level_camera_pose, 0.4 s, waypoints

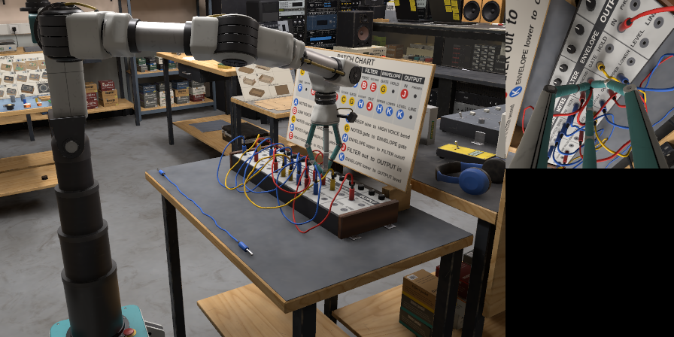R 197 503 1380, 0 100 1, -89 1 -46, 3, tips 0 -5 199, 9 4 199, -7 4 199. Base. Camera 607, -1 34 94, 100 2 0
R549626595500600501411501454003t500500500i500500500m500500500 B500500500

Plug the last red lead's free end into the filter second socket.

R549627595500600501411500454000t500506498i492496498m507496498 B501500500
